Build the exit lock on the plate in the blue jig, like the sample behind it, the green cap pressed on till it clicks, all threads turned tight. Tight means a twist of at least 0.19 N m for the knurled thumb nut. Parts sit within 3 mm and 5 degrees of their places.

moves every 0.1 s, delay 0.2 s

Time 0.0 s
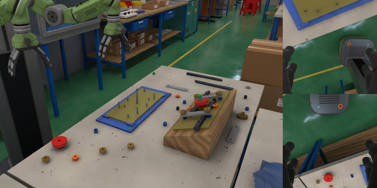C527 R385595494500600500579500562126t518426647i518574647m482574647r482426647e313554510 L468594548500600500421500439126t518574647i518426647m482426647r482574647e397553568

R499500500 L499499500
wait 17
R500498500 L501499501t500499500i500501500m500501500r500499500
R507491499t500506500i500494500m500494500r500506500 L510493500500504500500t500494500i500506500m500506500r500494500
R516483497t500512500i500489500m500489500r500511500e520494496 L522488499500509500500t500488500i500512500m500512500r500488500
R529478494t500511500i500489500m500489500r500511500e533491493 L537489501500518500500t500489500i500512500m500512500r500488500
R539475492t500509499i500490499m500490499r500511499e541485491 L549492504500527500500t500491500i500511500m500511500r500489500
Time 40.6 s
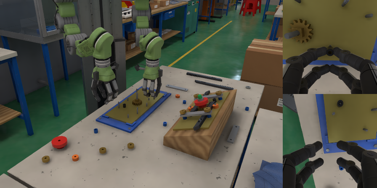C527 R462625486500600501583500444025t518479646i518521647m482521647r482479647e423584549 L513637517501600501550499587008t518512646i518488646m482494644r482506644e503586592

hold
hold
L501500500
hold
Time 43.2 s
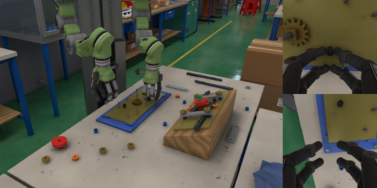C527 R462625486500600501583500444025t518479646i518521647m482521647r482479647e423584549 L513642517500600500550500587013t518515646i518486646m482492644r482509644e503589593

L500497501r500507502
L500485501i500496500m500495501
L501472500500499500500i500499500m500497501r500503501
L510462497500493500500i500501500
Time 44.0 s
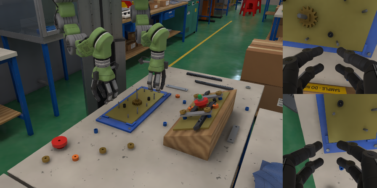C527 R462625486500600501583500444025t518479646i518521647m482521647r482479647e423584549 L520625515500600499534501594025t518520646i518479647m482480646r482519646e504581590

L563495519500457499500e515497499
L559495530500458499500
L557495535500458499500
L554496539500458499500e512499508
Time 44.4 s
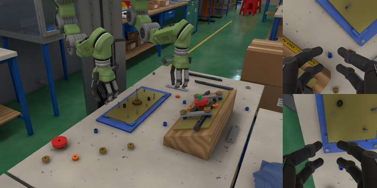C527 R462625486500600501583500444025t518479646i518521647m482521647r482479647e423584549 L547623519499600500472500596027t518521646i518479646m482480646r482520646e511577585

L552496542500458499500e513501508
L550496544500457499500e513499508
L549495545501456499500e515498506
L549495545501454499500e518498505
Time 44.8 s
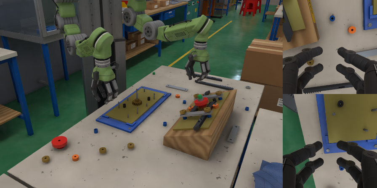C527 R462625486500600501583500444025t518479646i518521647m482521647r482479647e423584549 L571621536499600499421499561027t518521646i518479646m482480646r482520646e517576589

L548496546501453499500e521496505
L548495546501452499500
L549495546501451499500
L549495545501450499500
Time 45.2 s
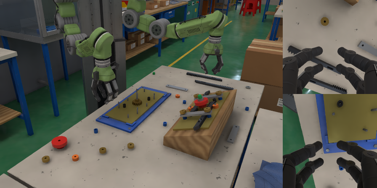C527 R462625486500600501583500444025t518479646i518521647m482521647r482479647e423584549 L592619555499600500400499496027t518521646i518479646m482480646r482520646e525574591

L549494545501449498500
L549494545501447498500e535487509
L549494544500446498500e538487510
L550494543500446498500
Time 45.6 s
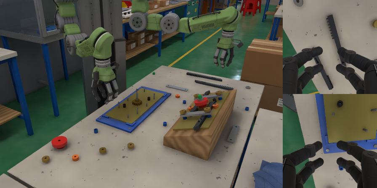C527 R462625486500600501583500444025t518479646i518521647m482521647r482479647e423584549 L614617574499600500430499428027t518521646i518479646m482480646r482521646e539567594

L550494542501446498500
Re501499499 L545494538501450499500e540484512
L539495532501457498500
L529499524501467498500
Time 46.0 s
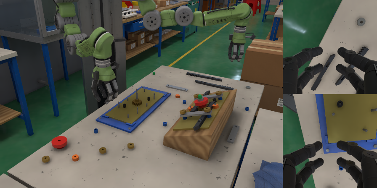C527 R462625486500600500583500444025t518479646i518521647m482521647r482479647e423584549 L635615593498600499504500400027t518521646i518479646m482480646r482521646e557558599

L519500516501477498500
L509501508501488498500
L503500502
hold
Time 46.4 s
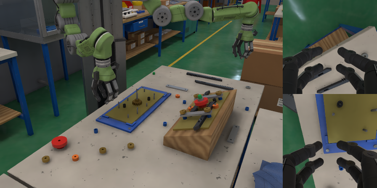C527 R462625486500600500583500444025t518479646i518521647m482521647r482479647e423584549 L647615602499600500546500411027t518521646i518479646m482480646r482521646e569552604

hold
hold
hold
B500501497
B500501487
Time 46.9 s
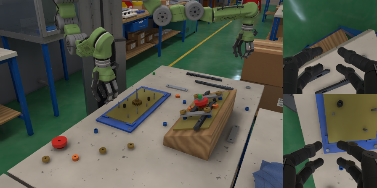C527 R462625486500600501583500444025t518479646i518521647m482521647r482479647e423584549 L647615602500600500547500412027t518521646i518479646m482480646r482521646e570552604

B500500472
B500500458
B500501447
B499501438
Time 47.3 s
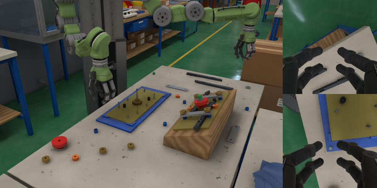C527 R457625486500600500580500440025t518479646i518521647m482521647r482479647e420584550 L647615594500600500543500410027t518521646i518479646m482480646r482521646e570552599

B499500431
B500500428
L498498502 B500501428
B500501431
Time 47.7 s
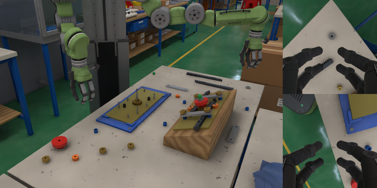C527 R435625486500600501568500427025t518479646i518521647m482521647r482479647e411584556 L642615558500600500526500403027t518521646i518479646m482480646r482521646e566552577

B500501437
B500500447
B500500458
B500500471
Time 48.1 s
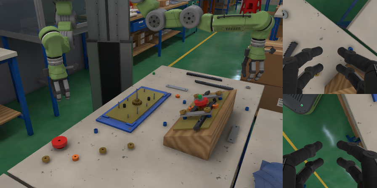C527 R411625492500600500551500414025t518479646i518521647m482521647r482479647e401584565 L628615520500600501506501400027t518521646i518479646m482480646r482521646e558552553

B500500485
hold
hold
hold
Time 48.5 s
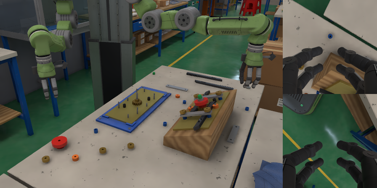C527 R400625496501600500543500410025t518479646i518521647m482521647r482479647e397584570 L618615503500600501496501400027t518521646i518479646m482480646r482521646e552552544

hold
hold
Re500499499 L499511501e501512499
L499526501
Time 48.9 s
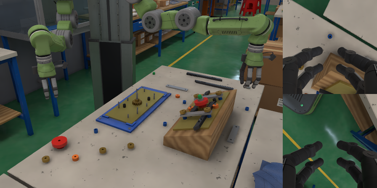C527 R400625496500600500543500410025t518479646i518521647m482521647r482479647e398584570 L619615504500600500496500400027t518521646i518479646m482480646r482521646e552552544

L499543501
L500550501
L500543501
L500526501
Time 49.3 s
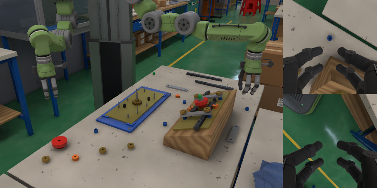C527 R400625496500600500543500410025t518479646i518521647m482521647r482479647e398584570 L619626504500600501496501400027t518521646i518479646m482480646r482521646e553558543

L499511501499500499500
hold
hold
hold
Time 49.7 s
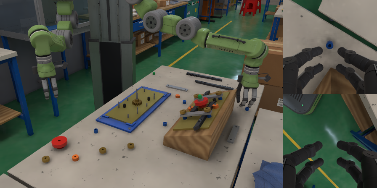C527 R400625496500600500543500410025t518479646i518521647m482521647r482479647e398584570 L619640504500600500496500400027t518521646i518479646m482480646r482521646e554563543

hold
hold
L498499501
L497498501
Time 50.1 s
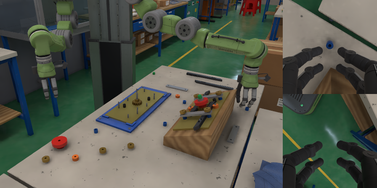C527 R400625496500600500543500410025t518479646i518521647m482521647r482479647e397584570 L619640504500600500496500400027t518521646i518479646m482480646r482521646e554563543

hold
hold
hold
R495494501500501500500 L501505502
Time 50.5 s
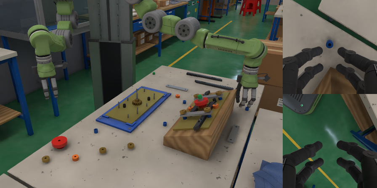C527 R400625496500600500543500410025t518479646i518521647m482521647r482479647e398584570 L618639503500600500496500400027t518521646i518479646m482480646r482521646e553563543

R489490502500503500500 L503511502
R479491502500506500500 L502513502
R472495503500508500500 L500510502t500498500i500502500m500502500r500498500
R476498502499507500500 L499507501t500492500i500508500m500508500r500492500
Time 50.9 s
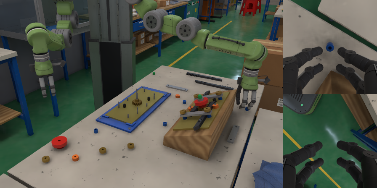C527 R397623496500600500540500409025t518479646i518521647m482521647r482479647e397583570 L620643504500600500496500400027t518521646i518479646m482480646r482521646e554563543

R484501502500504501500 L499503501t500498500i500502500m500501500r500498500
R492501502500502501500 L499501501t500495499i500508498m500508498r500492498
L499501501t500497500i500503500m500503500r500497500
Li500504500r500496500
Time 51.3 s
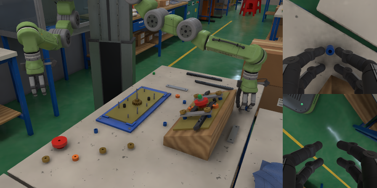C527 R388622496500600500532500405025t518479646i518521647m482521647r482479647e394582570 L620646504500600500496500400018t518517646i518483646m482483646r482516646e555564542

Lt500502501i500498501m500503501r500498501
Lt500498499i500504499m500503499r500497499
Lt500493497i500511496m500509496r500491496
Lt500486494i500519492m500516492r500484492
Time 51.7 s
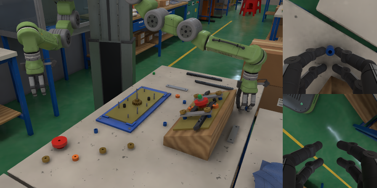C527 R388622497500600500532500405025t518479646i518521647m482521647r482479647e394582570 L620646504500600500496500400015t518516647i518485647m482488646r482512646e555564542

Lt500487495
hold
L499497502m500510496r500490496
L499485502
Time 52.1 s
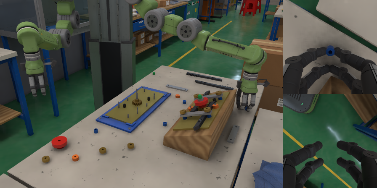C527 R388622497500600500532500405025t518479646i518521647m482521647r482479647e394582570 L620646504500600500496500400010t518513646i518487646m482494643r482506643e555564542

L499471501e497495502
L499455501e497491502
L498445501
R499500501 L495439501500502501500
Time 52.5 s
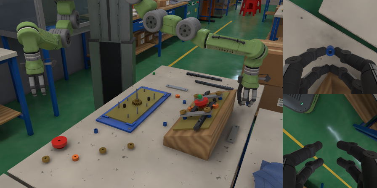C527 R388622497500600500532500405025t518479646i518521647m482521647r482479647e394582570 L620638504500600500496500400010t518513646i518487646m482494644r482506644e554563543

L487441500500507501500
L468457496501519501500
L448476492501531501500
L437488491501536501500
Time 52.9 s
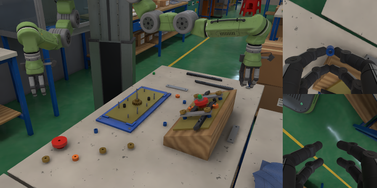C527 R388622496500600500532500405025t518479646i518521647m482521647r482479647e394582570 L616613503501600499488499401010t518513646i518487646m482494644r482506644e551556544

L434492490501537501500e459515507
L434496490501538502500e461515507
L435498489501538502500
L436502488501537502500
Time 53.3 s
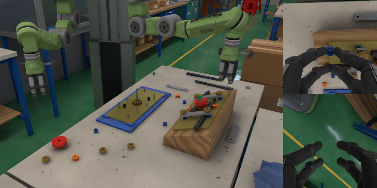C527 R388622496500600500532500405025t518479646i518521647m482521647r482479647e394582570 L589608499502600499440501420010t518513646i518487646m482494644r482506644e533561548

Re500499499 L436505488501536502500e468514507
Re500498500 L435507488501535502500e471517506
L435507487501534502500
L435506486501534501500
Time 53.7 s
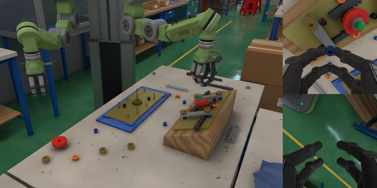C527 R388623497500600500532500405025t518479646i518521647m482521647r482479647e395582570 L562609493501600499407501463010t518513646i518487646m482494644r482506644e517567552

L435507487500533501500
L436507487500532502500
L435507487501531502500
L435506488500531501500
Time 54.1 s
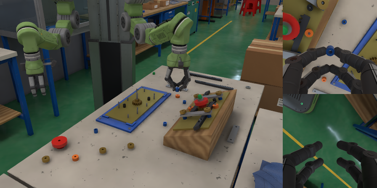C527 R388622496500600500532500405025t518479646i518521647m482521647r482479647e395582570 L534612487501600500401501512010t518513646i518487646m482494644r482506644e505572555

L435506489500530501500
L435506492500529501500
L434506496500529501500
L434506502500530501500
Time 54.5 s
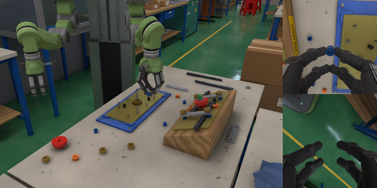C527 R388622496500600500532500405025t518479646i518521647m482521647r482479647e395582570 L507615482501600500416501554010t518513646i518487646m482494644r482506644e498573556

L435506507500530501500
L436506514501531502500
L439507521501531502500
L446507524500529501500
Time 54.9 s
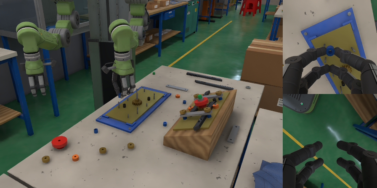C527 R388622496500600500532500405025t518479646i518521647m482521647r482479647e395582570 L479617483501600500447501585010t518513646i518487646m482494644r482506644e491575556

L455507524500526501500
L466508519501521501500
L477508513501515501500
L489505507500508501500
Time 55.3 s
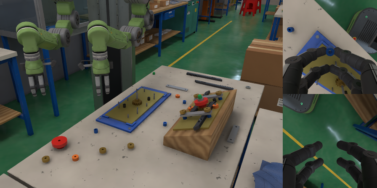C527 R388622497500600500532500405025t518479646i518521647m482521647r482479647e395582570 L457620492501600500486501599010t518513646i518487646m482494644r482506644e487577561

L497501503
hold
hold
hold
hold
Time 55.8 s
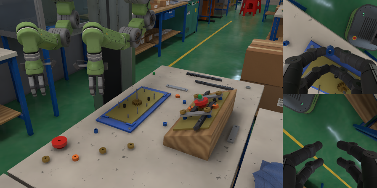C527 R388622496500600500532500405025t518479646i518521647m482521647r482479647e395582570 L453622495500600500496500600010t518513646i518487646m482494644r482506644e486578562

hold
L501500501
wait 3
B500500502
B501498509
B501496520
B502494531
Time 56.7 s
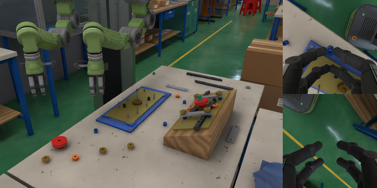C527 R388622496500600500532500405025t518479646i518521647m482521647r482479647e395582570 L453622495500600500495500600010t518513646i518487646m482494644r482506644e486578562

B503493541
B503492550
B503490558
B504489564
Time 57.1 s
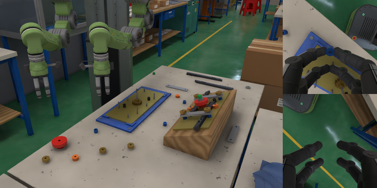C527 R396622491500600500540500409025t518479646i518521647m482521647r482479647e396582565 L460622495500600500487500599010t518513646i518487646m482494644r482506644e487578565

B505488570
B506487575
B506486578
B505486579
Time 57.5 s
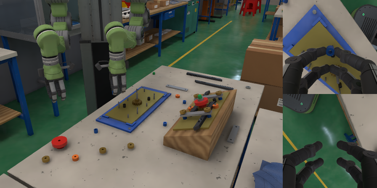C527 R414622482500600500557500418025t518479646i518521647m482521647r482479647e400582555 L477622498500600500468500595010t518513646i518487646m482494644r482506644e490578572

B505487579
B506487578
B506487574
B505488570
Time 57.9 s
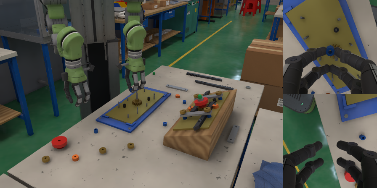C527 R438623476500600500575500434025t518479646i518521647m482521647r482479647e407582543 L496622506500600500446500584010t518513646i518487646m482494644r482506644e491578581

B504489564
B503490557
B503492548
B503493540
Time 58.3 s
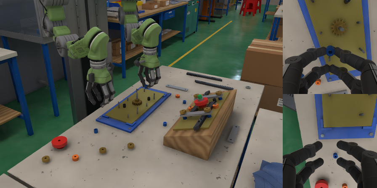C527 R461623475500600500587500451025t518479646i518521647m482521647r482479647e417582534 L511622517500600500430500571010t518513646i518487646m482494644r482506644e490578589

B502495530
B501497520
B501499509
hold
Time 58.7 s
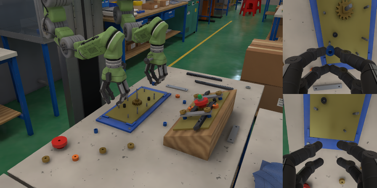C527 R474622477500600500593500463025t518479646i518521647m482521647r482479647e423582530 L518622525500600500421500562010t518513646i518487646m482494644r482506644e489578594

hold
L499510500
L498520499
L498522499
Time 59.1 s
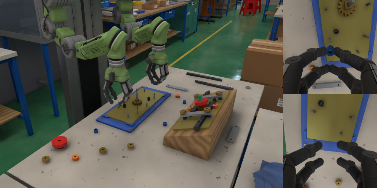C527 R476622477500600500593500464025t518479646i518521647m482521647r482479647e424582530 L519622526500600500420500561010t518513646i518487646m482494644r482506644e488578594

L499517500
L499509501
L499503501
L499500501
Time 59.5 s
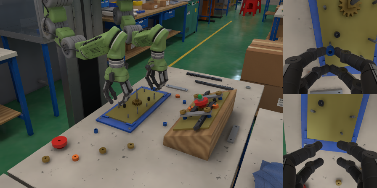C527 R476622477500600500593500464025t518479646i518521647m482521647r482479647e424582530 L519631525500600500420500561010t518513646i518487646m482494644r482506644e488583595

hold
hold
L500501501500501500500
L500503501
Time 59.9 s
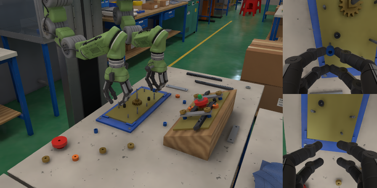C527 R476622477500600500593500464025t518479646i518521647m482521647r482479647e424582530 L519631525500600500420500561010t518513646i518487646m482494644r482506644e488583595

L500504501
L500504501
L500503501
L499503501
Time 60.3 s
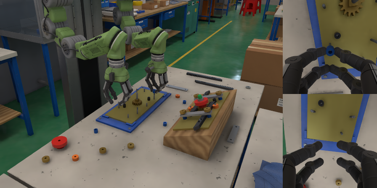C527 R476622477500600500593500464025t518479646i518521647m482521647r482479647e424582530 L519633525500600500421500561010t518513646i518487646m482494644r482506644e488584595

L499504501
L499505501
L500505501
L500505501
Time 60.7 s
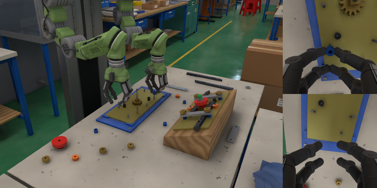C527 R476622477500600500593500464025t518479646i518521647m482521647r482479647e424582530 L519635525500600500421500561010t518513646i518487646m482494644r482506644e488584595

L500505500
L499505500
L499505501
L499504501
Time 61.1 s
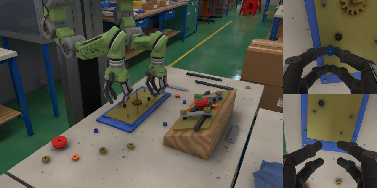C527 R476622477500600500593500464025t518479646i518521647m482521647r482479647e424582530 L519637525500600500421500561010t518513646i518487646m482494644r482506644e488586595

L500504501
L500505501
L500505501
L499505501t500492497i500513495m500508497r500492497
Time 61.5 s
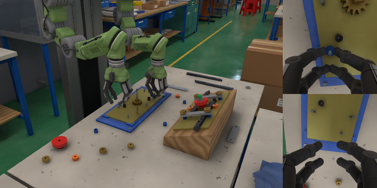C527 R476622477500600500593500464025t518479646i518521647m482521647r482479647e424582530 L519640525500600500421500561010t518513646i518487646m482494644r482506644e488586596

L499503500t500497499i500505498m500503499r500497499
L499501500t500501500i500499500m500499500r500501500
Lt500501500m500499500r500501500
Lt500502500i500498500m500498500r500502500
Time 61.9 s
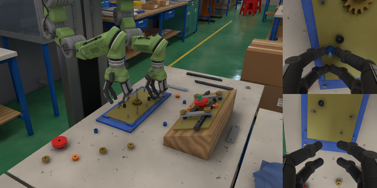C527 R476622477500600500593500464025t518479646i518521647m482521647r482479647e424582530 L519642525500600500421500561011t518514646i518487646m482494644r482506644e488587596

Lt500502500i500498500m500498500r500502500
Lt500505499i500495499m500493500r500507500
L500500501t500504500i500496500m500491501r500509501
Li500496500m500491502r500509502
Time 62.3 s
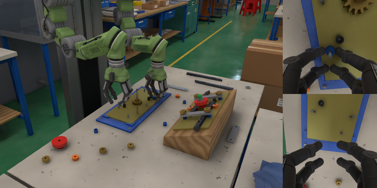C527 R476622477500600500593500464025t518479646i518521647m482521647r482479647e424582530 L519642525500600500421500561016t518516646i518485646m482491644r482508644e488587596

R501500501 L500498501i500498501m500494502r500507502
R511503499500504500500 L501488502m500496501
R524508496500509500500 L504477503500502500500
R538513493500513500500 L520477507500510500500
